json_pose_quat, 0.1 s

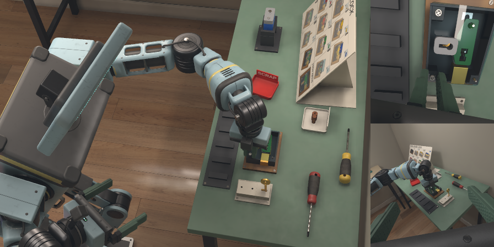R 403 -263 1255, 54 79 -29, 82 -57 -1, 110. L 619 139 893, 0 0 -100, 99 -14 0, 15. Base. Camera 765 -792 2355, -20 55 -81, 97 22 -9
{"right": {"position": [0.403, -0.263, 1.255], "rotation": [0.280, -0.711, -0.372, -0.528], "gripper": 0.110}, "left": {"position": [0.619, 0.139, 0.893], "rotation": [0.001, 0.755, 0.655, -0.001], "gripper": 0.015}, "base": [0.000, 0.000, 0.000]}

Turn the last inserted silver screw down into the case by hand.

{"left": {"position": [0.619, 0.138, 0.892], "rotation": [-0.001, 0.582, 0.813, -0.004]}}
